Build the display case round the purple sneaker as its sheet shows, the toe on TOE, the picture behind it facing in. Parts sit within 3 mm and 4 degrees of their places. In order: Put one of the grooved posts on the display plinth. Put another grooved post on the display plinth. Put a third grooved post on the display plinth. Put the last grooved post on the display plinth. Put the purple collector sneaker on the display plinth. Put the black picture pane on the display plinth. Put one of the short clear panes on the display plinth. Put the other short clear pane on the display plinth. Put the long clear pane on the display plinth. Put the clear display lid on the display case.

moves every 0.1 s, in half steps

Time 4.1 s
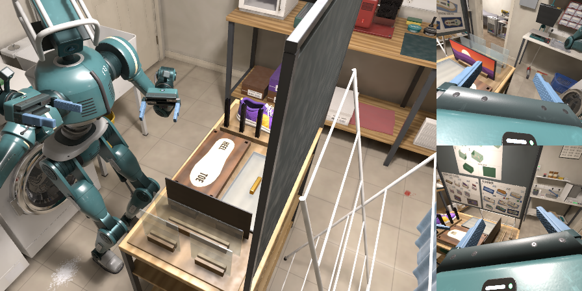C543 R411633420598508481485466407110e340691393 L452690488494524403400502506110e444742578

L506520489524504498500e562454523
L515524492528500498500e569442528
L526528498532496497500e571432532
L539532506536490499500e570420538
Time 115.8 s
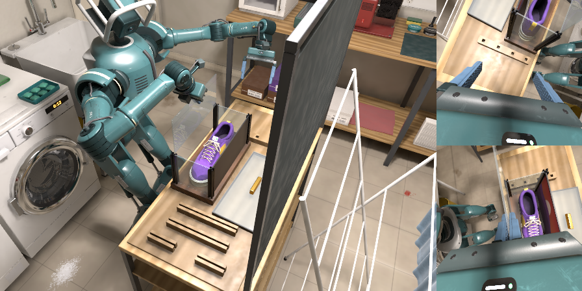C543 R488680504526581552590499456004e422660427 L546695563486586451404500527110e504677638

R500510500
R500510500
R500506498
hold
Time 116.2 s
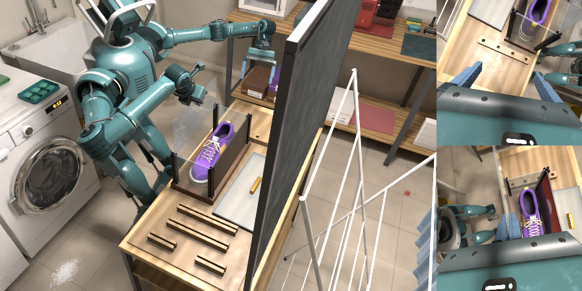C543 R488682504526582552590499456004e422661427 L546695563486586451404500527110e504677638

hold
hold
R500520500
R498544500
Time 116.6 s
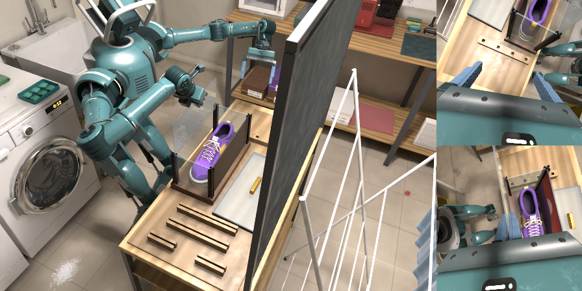C543 R488685504526581552590499456004e422661427 L546695563486586451404500527110e504677638

R498564500e487516494
R500572500
R500576500
R498578500500502500500
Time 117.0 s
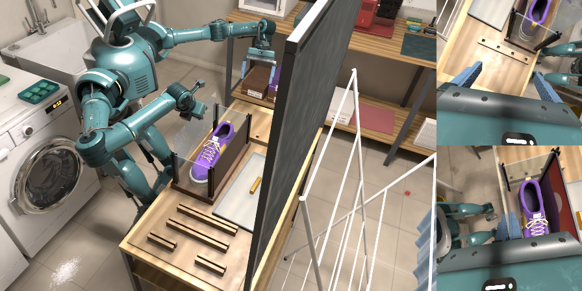C543 R488700504526581552589499455004e419666425 L546695563486586451404500527110e504677638

R498576500
R500570500
R500554500
R498536500
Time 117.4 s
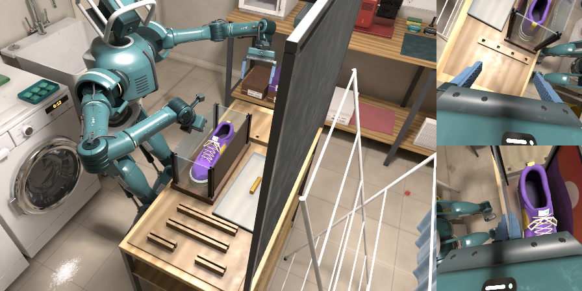C543 R488713504527582551589499455004e419671425 L546695563486586451404500527110e504677638

R498524500
R500518500
R500510500500500500500
hold
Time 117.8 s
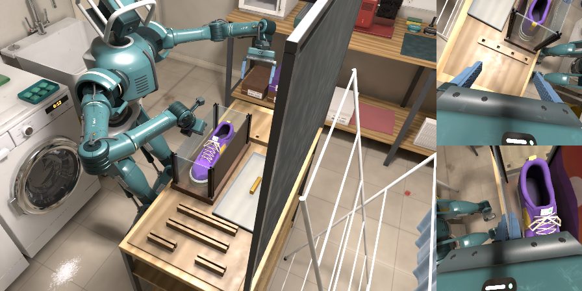C543 R488717504527582551589499455004e419673425 L546695563486586451404500527110e504677638

hold
R500500500500500500514
hold
hold
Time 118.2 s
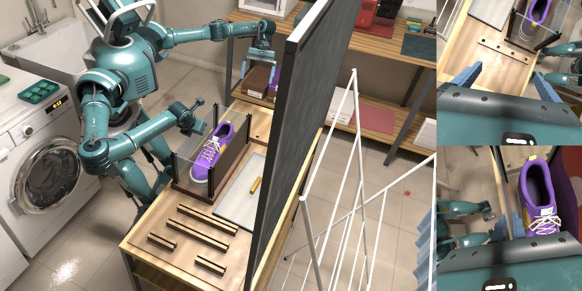C543 R488717504527582551589499455018e419673425 L546695563486586451404500527110e504677638

hold
hold
hold
hold
R500496500e500490500 L500496500e500492502
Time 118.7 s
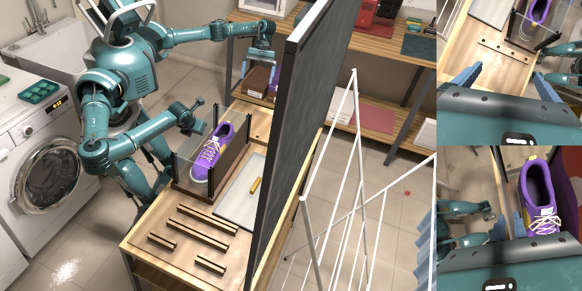C543 R488717504527582551589499455018e419673425 L546695563486586451404500527110e504677638

R500484500e500478500 L500482500e499478504
R500466500e500464500 L500464500e500462502
R498452500e500456500 L500452500e500454500
R500448500e500452500 L500450500e500452498
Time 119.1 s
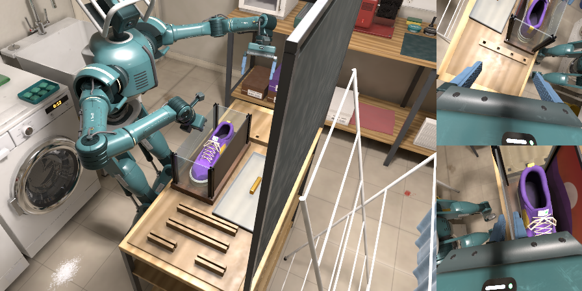C543 R488711504527582551589499455018e419666425 L545689563486586451404500527110e504671639

R500454500e500454500 L500454500e500454500
R500466500e500460500 L500466500e498460502
Re500478500 L500482500
hold
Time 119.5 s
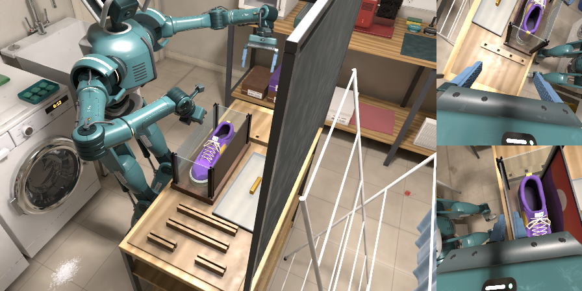C543 R488703504527582551589499455018e419658425 L545681563486586451404500527110e504663639

hold
hold
L500498500
R502498498500500500532
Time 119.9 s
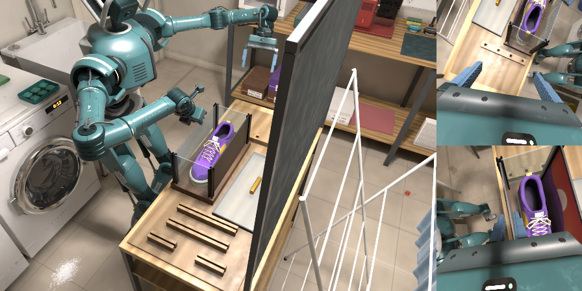C543 R488704504527582551589499455018e419659425 L545681563486586451404500527110e504663639

R508490485
R520482469
R543484451
R568496437498502500500
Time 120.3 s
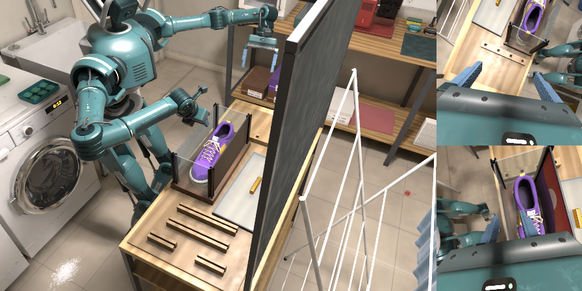C543 R491701499527582551589499455044e418658424 L545681563486586451404500527110e504663639

R585504431
R588508428496502503500
R588510428e551496517
R589512430
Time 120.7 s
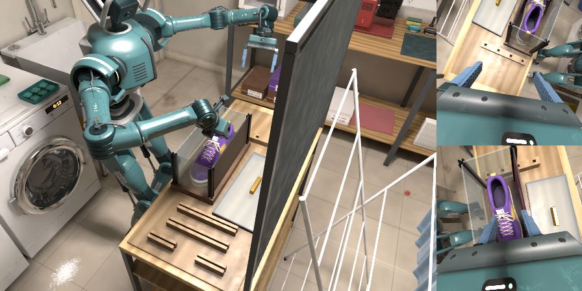C543 R508702485526583550589499454050e427659427 L545681563486586451404500527110e504663639

R589514430498502500500
R587520433496502501500
R584534437496502501500
R577550444496504501500
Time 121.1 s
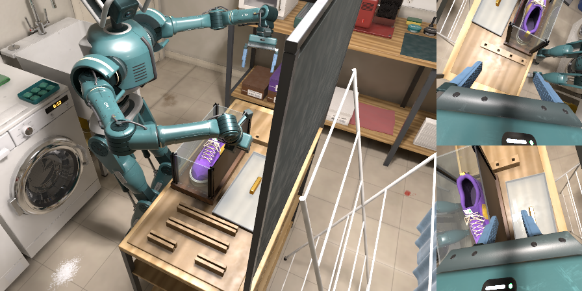C543 R528706469526583548588499453050e440661433 L545681563486586451404500527110e504663639

R562566456
R550574466496502501500
R537582476496502501500
R530586483
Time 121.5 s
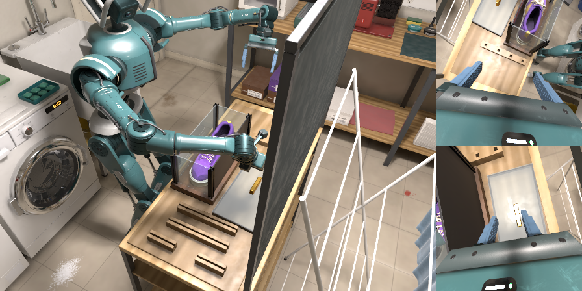C543 R538719462526584547588500452050e450668441 L545681563486586451404500527110e504663639

R521574489
R513554494498502500500
R508530497
R502514500
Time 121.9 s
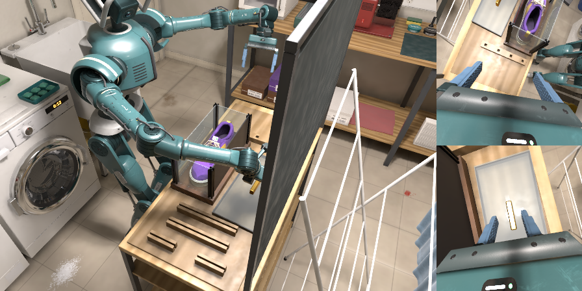C543 R542733460526585546587499451050e455674445 L545681563486586451404500527110e504663639

hold
R500500500
hold
hold
R501516504
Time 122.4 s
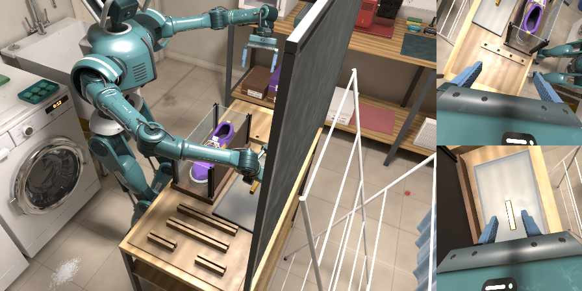C543 R542733460526585545587499451050e455674445 L545681563486586451404500527110e504663639

R503532508
R505546509
R505548509
R505542509
